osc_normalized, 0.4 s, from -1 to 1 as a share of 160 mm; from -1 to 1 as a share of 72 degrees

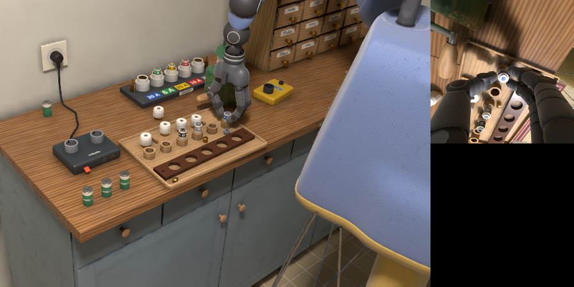R 507 -66 916, 0 0 -100, -100 -4 0, 19, tips 0 -22 177, 15 20 179, -15 20 178. Camera -201 1221 1817, 41 -71 -57, -83 -55 9

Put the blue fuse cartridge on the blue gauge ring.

[0.000, 0.000, 0.000, 0.000, 0.000, 0.000, 1.00, 0.000, 0.034, 0.000, 0.000, -0.031, -0.004, 0.000, -0.032, -0.004]
